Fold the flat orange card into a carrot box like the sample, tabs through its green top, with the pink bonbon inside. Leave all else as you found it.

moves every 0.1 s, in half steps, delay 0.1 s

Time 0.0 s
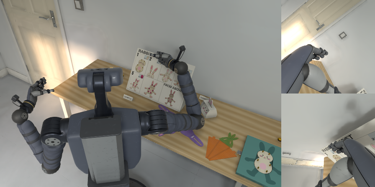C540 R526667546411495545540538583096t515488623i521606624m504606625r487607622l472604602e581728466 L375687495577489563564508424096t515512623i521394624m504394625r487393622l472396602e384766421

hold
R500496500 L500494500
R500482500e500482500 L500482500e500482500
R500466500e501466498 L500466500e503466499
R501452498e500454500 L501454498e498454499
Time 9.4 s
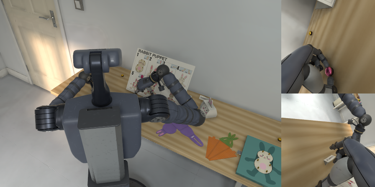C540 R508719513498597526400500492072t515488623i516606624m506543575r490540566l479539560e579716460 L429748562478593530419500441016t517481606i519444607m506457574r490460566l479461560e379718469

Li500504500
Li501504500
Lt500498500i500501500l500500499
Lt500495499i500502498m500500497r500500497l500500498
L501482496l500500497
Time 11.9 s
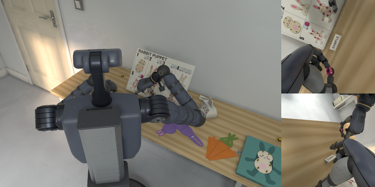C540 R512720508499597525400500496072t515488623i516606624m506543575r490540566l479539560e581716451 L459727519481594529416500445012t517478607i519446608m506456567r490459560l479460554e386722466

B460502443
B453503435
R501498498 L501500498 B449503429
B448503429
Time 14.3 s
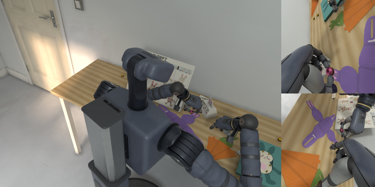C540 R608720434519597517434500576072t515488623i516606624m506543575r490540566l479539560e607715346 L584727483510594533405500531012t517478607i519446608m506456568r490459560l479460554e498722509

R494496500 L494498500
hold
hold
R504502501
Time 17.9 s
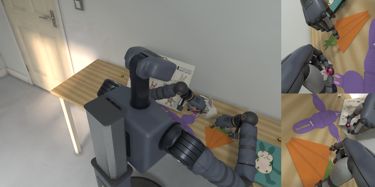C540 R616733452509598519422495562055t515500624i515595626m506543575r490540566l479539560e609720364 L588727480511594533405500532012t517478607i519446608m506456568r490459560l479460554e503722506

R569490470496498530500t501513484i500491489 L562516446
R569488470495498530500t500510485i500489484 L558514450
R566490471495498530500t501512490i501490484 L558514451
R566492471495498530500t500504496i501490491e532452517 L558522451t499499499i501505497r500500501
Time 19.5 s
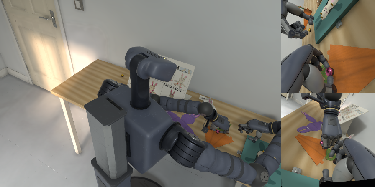C540 R640729440470595512428469562020t517522607i517571607m506543575r490540566l478539560e619706370 L615743458511594532406500533012t517478607i519447608m507456567r490459560l478460554e522716495

L498528499
L498518499t500499499i500502499
Lt500500499i500501500
Lt500502500i500499500
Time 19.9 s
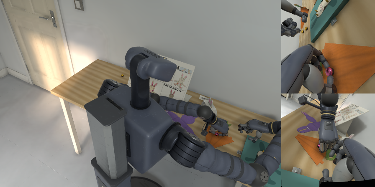C540 R640729440470595512428469562020t517522607i517571607m506543575r490540566l478539560e619706370 L614747458511594532405500533012t517478607i519446608m507456567r490459560l478460554e522716495

Lt500503501i500497500
Lt499504501i500496500
Lt498508503i498488500m500500502r500500502l500500501
Li497481499m500501504r500501503l501501502
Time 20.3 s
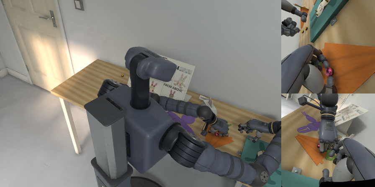C540 R640729440470595512428469562020t517522607i517571607m506543575r490540566l478539560e619706370 L614747458511594532406500533017t516482607i519443608m507456567r490459560l478460554e522716495

Lt499506502m500501505r500502503l501501503
Li499493500m500500504r500501503l501501503
Lt501503501i500500501m500500503
Lr500500502l500500502
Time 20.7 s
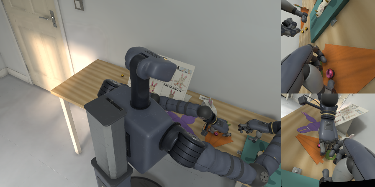C540 R640729440470595512428469562020t517522607i517571607m506543575r490540566l478539560e619706370 L614747458511594532406500533030t514487609i516427608m506456573r490460564l479461558e522716495

Li500502500r500500502
hold
Lt502502502
hold
Lm500500501
Lt502502501
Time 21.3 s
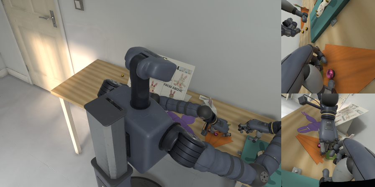C540 R640729440470595512428469562020t517522607i517571607m506543575r490540566l478539560e619706370 L614747458511594532406500533029t515487609i517429608m506457575r490460566l478461559e522716495

hold
hold
hold
Lt502502500
hold
hold
Lt503501501
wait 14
Lt502501501
hold
hold
hold
hold
hold
hold
Lt503500500
hold
hold
hold
Lt502501501
hold
hold
L499490502496504501500
L496464505489510501500
R492506506499500497500 L489454515484514503500t500499499
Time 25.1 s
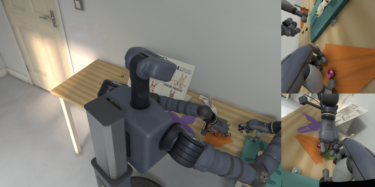C540 R640729440470595512428469562020t517522607i517571607m506543575r490540566l478539560e619706370 L614745458511595530406500535029t517487610i517429608m506457575r490460566l478461559e521715497

R478518516494500492500 L479468527479516506500t499496497
R469528524491500489500 L470486534475520507500t499494497
R469530526490500486500 L466498541473520506500t500493498
R469530524490500486500 L466502541472520508500t500494499
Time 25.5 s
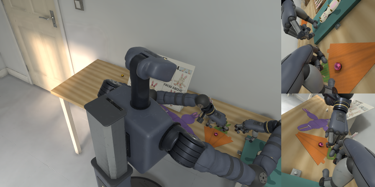C540 R636734443476597508426477563020t517522607i517571607m506543575r490540566l478539560e617709370 L609739463510599513412503547025t516483607i517429608m506457575r490460566l478461559e514714505

R472530522490498486500 L466502539472520508500
R478532516493498489500 L472510535475522507500
R486540510496500494500 L479528527475522507500
R492536504 L487530515479516506500
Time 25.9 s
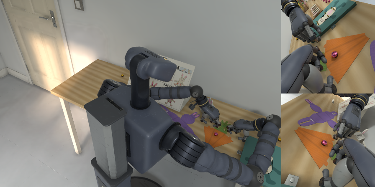C540 R630742447485599501424488564020t517522607i517571607m506543575r490540566l478539560e616711371 L602742471505599490421510560020t516478607i517429608m506457575r490460566l478461559e507715510

R497520501
L499502502
L500500500500500500500
L500500500
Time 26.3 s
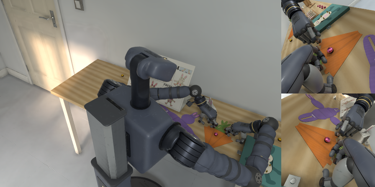C540 R630744448485599501424488564020t517522607i517571607m506543575r490540566l478539560e615712371 L601744472504599485423512562020t516478607i517429608m506457575r490460566l478461559e507716509

hold
R498504499498500499500 L498504499501500503500
R493514502497500497500 L496514501503502505500
R492518504495500496500 L496518501504502506500
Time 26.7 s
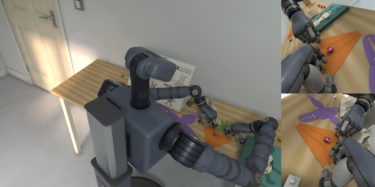C540 R630746448486599500424489564020t517522607i517571607m506543575r490540566l478539560e615713371 L601746472502599486423510563020t516478607i517429608m506457575r490460566l478461559e507716509

R495516503497500497500 L498518499
R497510503 L503512499501500503500
R494506504 L506506496
R493504508 L508504494
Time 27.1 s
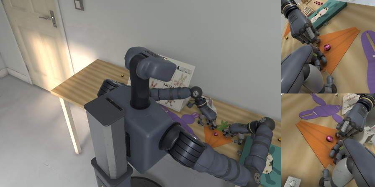C540 R629748448487599498424492564020t517522607i517571607m506543575r490540566l478539560e614713372 L601748471500599487423508563021t516478606i517429608m506457575r490460566l478461559e508716508

R493504508t499500500 L510504495
R496502507497500497500 L508502496503500503500
R496500507490498491500 L506500496508502509500t500498500
R496496505488498486500t499502499 L506498496510502514500t500496500
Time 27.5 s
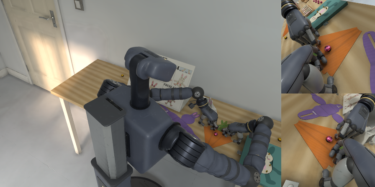C540 R628748449491599495423496564022t517521607i517571607m506543575r490540566l478539560e614713373 L602748471496599490423503564023t517481607i517429608m506457575r490460566l478461559e511715508

R496494505488498486500 L506496496512502514500
R495492503493498489500 L504492495510502509500t500495498
R495488503t499503498 L503488497t500494498
R497484503506500506500 L503482497494500494500t500493497
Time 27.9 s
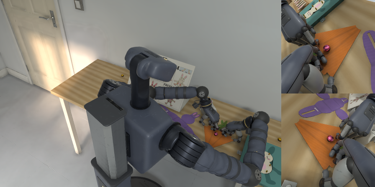C540 R628746450498599490423505563022t517521607i517571607m506543575r490540566l478539560e615712374 L602746471489599496424494564023t517481607i517429608m506457575r490460566l478461559e515711507

R496478505513502517500t499504498 L504476495485498482500
R494474506519504525500 L506474496479496474500t500493497
R493472508524504529500 L508472494478496472500t500492497
R492474510524502529500t500505498 L511472493476498471500
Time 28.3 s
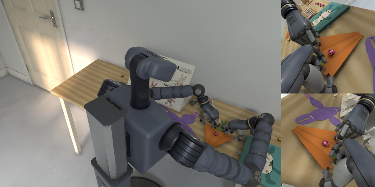C540 R627741451483598502425485565020t516522606i517571607m506543575r490540566l478539560e615713373 L604741470505599484423514562019t517477606i517429608m506457575r490460566l478461559e509715508

R494476511522502528500t501502499 L513474494475498473500t500497499
R495476509521504526500t501499501 L509476497477496474500t500503501
R493480508522504524500t501498501 L507480498480496477500t500504502
R497490501512502514500t500498501 L502490501488498486500t500504502
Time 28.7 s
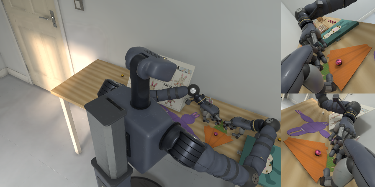C540 R625736454464592518432461562019t517524606i517571607m506543575r490540566l478539560e613716373 L607736468524592468427538556018t517476605i517429608m506457575r490460566l478461559e503722506

R506504494500500500500 L494504504500500500500
R511514487494498492500 L485514506506500508500e493490515
R514518483492498491500 L480516508508500509500e489490515
R514512482494500494500 L480510510506502506500
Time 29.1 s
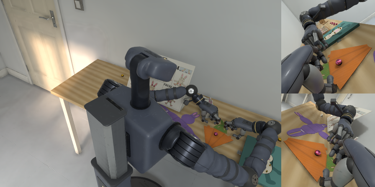C540 R627738451466593516430464562020t517522606i517571607m506543575r490540566l478539560e613715372 L604738470522593470426535557020t517478607i517429608m506457575r490460566l478461559e501721508

R514498483496500494500 L480500510504502506500
R511480485496500494500 L482480509
R508458488 L487458508503500503500
R504456493499500497500 L492456506503500503500
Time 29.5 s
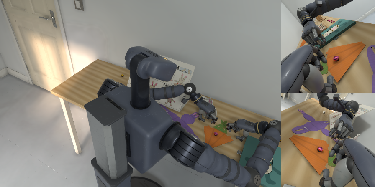C540 R629734448470594514429468563020t517522606i517571607m506543575r490540566l478539560e615712370 L600734472519594472425532558020t517478607i517429608m506457575r490460566l478461559e500719511

R501476498
L500496500
hold
hold
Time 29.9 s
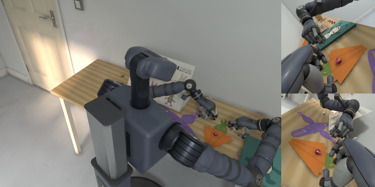C540 R630731448470594513429469563020t517522606i517571607m506543575r490540566l478539560e615712370 L600731472518595473425531558020t517478607i517429608m506457575r490460566l478461559e501717512

R497522503490496491500 L501522498508500509500
R496546507483494482500 L501546496515500518500
R497560510483494480500 L503560497517500520500
R498558508485496481500 L503558499515500518500
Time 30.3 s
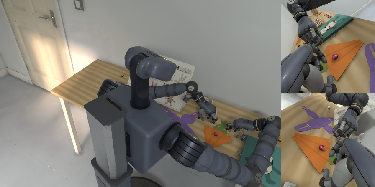C540 R629740449479598504424482563020t517522606i517571607m506543575r490540566l478539560e615712372 L600740472508598481422518560020t517478607i517429608m506457575r490460566l478461559e504716511

R497546503487496483500 L501544498514500515500
R497530501488498486500 L501530498512502514500
R497520501491498489500 L501520498509502511500
R497514503 L503514497
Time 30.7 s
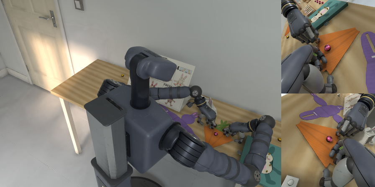C540 R629747449490599495422496562020t517522606i517571607m506543575r490540566l478539560e615713374 L600747472497599489422504562020t517478607i517429608m506457575r490460566l478461559e508715509

R494508504499500497500 L505508497
R494504504 L505504497502500501500
R494502504 L506504496500500500500
R496502505501500503500 L508504496499500497500
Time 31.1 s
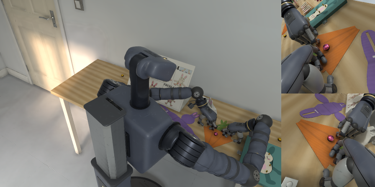C540 R628748450491599494422497562020t517522606i517571607m506543575r490540566l478539560e614713374 L601748471497599490422504562020t517478606i517429607m506457575r490460566l478461559e509715508

R496502505504500506500 L505502497495498496500t499500500
R496500505504500506500 L505502497495498496500t499499500
R496498507498500499500 L506500496501500503500
R496498507492500491500 L506498496508502509500
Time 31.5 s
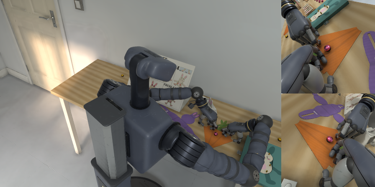C540 R628748450490599495422496562022t517521607i517571607m506543575r490540566l478539560e614713375 L601748471497599490421504562021t517479607i517429608m506457575r490460566l478461559e509715508

R494496506490498486500 L506496494510502514500t498498499
R494492504490498486500t500503498 L504492493510502514500t498497498
R495490503 L504488495t498496498
R495488503501500503500t499504498 L506486496499502497500
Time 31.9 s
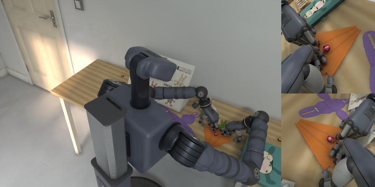C540 R628747450499599488422506562022t517520607i517571607m506543575r490540566l478539560e615712376 L602747471488599497422493562022t516480608i517429608m506457575r490460566l478461559e514711507

R494482504509500511500t499504498 L506482496490500486500t500495497
R496476507517502520500t499505498e501500492 L506476496482498477500
R495472509522504528500 L506470494478496472500t500494497
R493474508522504528500t499506497 L509472492478496472500
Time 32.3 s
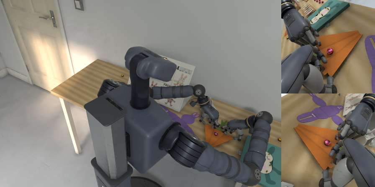C540 R627742451486599499423490563022t517520607i517571607m506543575r490540566l478539560e615712374 L603742471502599486421510561022t516480606i517429608m506457575r490460566l478461559e509715509

R494484506515502519500 L508484494485498482500t500494498
Rt499506498 L506496496
Lt500495499
Lt500495499
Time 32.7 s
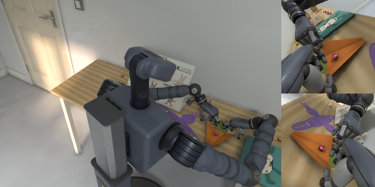C540 R627739452478597505425480563020t516523605i517571607m506543575r490540566l478539560e615712374 L604739470510598480422520559020t516478605i517429608m506457575r490460566l478461559e506717509

hold
Lt500496500
Rt500503501
Lt500497501
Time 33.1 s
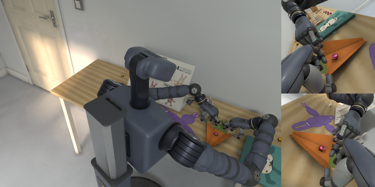C540 R627739452478597505425480563019t516524604i517571607m506543575r490540566l478539560e615712374 L604739470510598480422520559018t516476604i517429608m506457575r490460566l478461559e506717509

R494502506504500506500t500502502 L504500493494500494500t500497502
R491492510513500517500t500502502 L509490492487500483500t500498502
R490486511519502525500t500502502 L511486491480498477500t500498502
R490488511519502525500t500502502 L513486492479496474500t501498502
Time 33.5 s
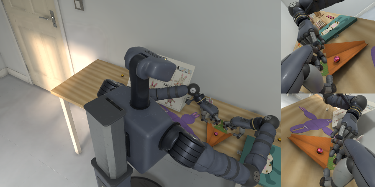C540 R625737453469594513428468561018t516524606i517571607m506543575r490540566l478539560e614714374 L605737469519594473424532557018t516476606i517429608m506457575r490460566l478461559e504720508

R493492508515502519500t501500501 L510488495483496480500t501500501
R497492503t500498500 Lt500502500
R500496500503500503500t500497499 Lt500503499
hold
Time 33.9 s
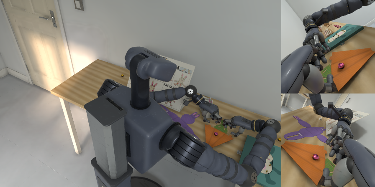C540 R624735455461590519432458559019t517523607i517571607m506543575r490540566l478539560e613715375 L607735468528590467427543553018t517476607i517429608m506457575r490460566l478461559e501723506

R500500500 Lt500501500
R501502498499500497500 L497504501501502503500
R505508491494500492500 L490508505506502506500
R511514487491498489500 L485512508508502509500
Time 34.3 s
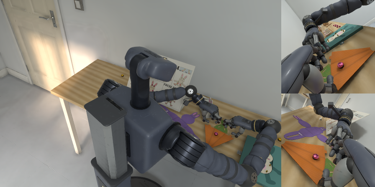C540 R625737453464592517430461560020t517522606i517571607m506543575r490540566l478539560e613715374 L605736469525592469426539555019t517477606i517429608m506457575r490460566l478461559e501723506

R514516483492498491500 L482516509508500509500
R514512483494500494500 L479514512506500508500
R514502483496500494500 L480502510504500506500
R513482485497500495500 L483482507503502503500
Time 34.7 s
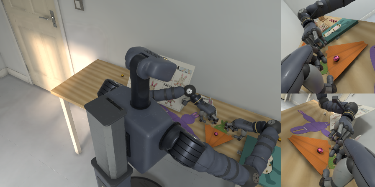C540 R628738450468594513428467561020t517522606i517571607m506543575r490540566l478539560e614714373 L602738471521594472424533556019t517477607i517429608m506457575r490460566l478461559e499722509

R510460489497500497500 L487460506503502503500
R504456493497500497500 L492456504503500503500
R501474496 L495474503501500503500
hold
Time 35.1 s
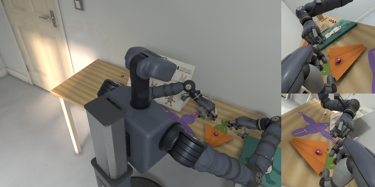C540 R629731448470595512428470562020t517522606i517571607m506543575r490540566l478539560e616711372 L599731472519595474424531557019t517477607i517429608m506457575r490460566l478461559e500718511

hold
hold
Rt503501501i499503502
Rt523513504i499517508m499501514r500500502
Rt543533498i501541507m497525543r499506531l500500514
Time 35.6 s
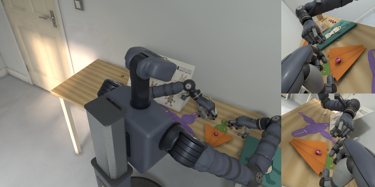C540 R629731448470595512428470562021t519523607i516573609m506543575r490540566l478539560e616711372 L599731472518595474424531557019t517477607i517429608m506457575r490460566l478461559e500718511

Rt546551484i504560492m497576546r494545554l493519539
Rt527560470i508549485m499606511r493590538l484558540
Rt499553468i508527486m501585484r494594503l478580511
Rt491532479i507509492l487564487
